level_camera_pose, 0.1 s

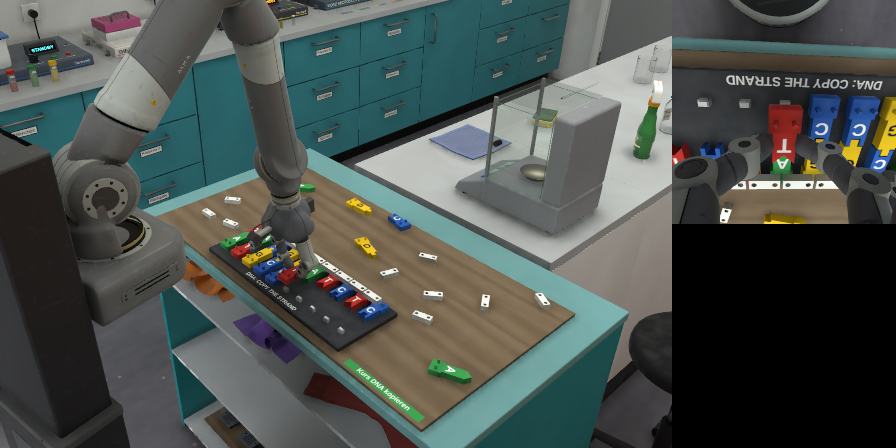R -92 865 1220, 6 99 12, -65 -5 76, 20, tips 0 -22 176, 30 111 167, 0 21 178, -30 111 168. Base. Camera 945, 0 53 85, 100 0 0
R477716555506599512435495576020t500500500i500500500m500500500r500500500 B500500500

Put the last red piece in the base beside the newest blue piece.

R477719555506599512434495575006t500503499m500496499r500501499
